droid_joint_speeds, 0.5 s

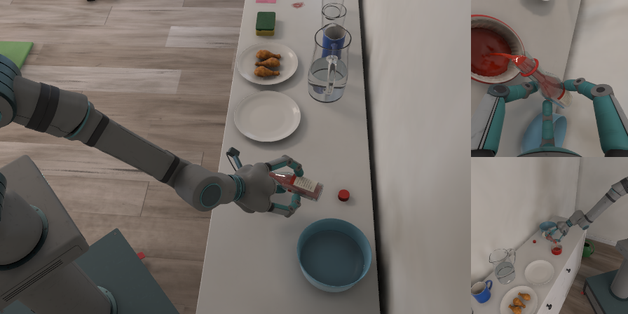R joints 30 5 38 103 -39 -22 63, 619 -330 889, 77 -17 -61, 35 -69 63, 47, tips 0 -33 177, 34 22 179, -25 9 176. Camera 190 -746 1868, 32 48 -81, 78 -62 -7

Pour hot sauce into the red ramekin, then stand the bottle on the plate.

[-0.01, 0.00, 0.00, -0.01, -0.01, 0.02, -0.04, 0.83, 0.000, 0.000, 0.000, 0.000, 0.000, 0.000, 0.000, 0.000, 0.000]
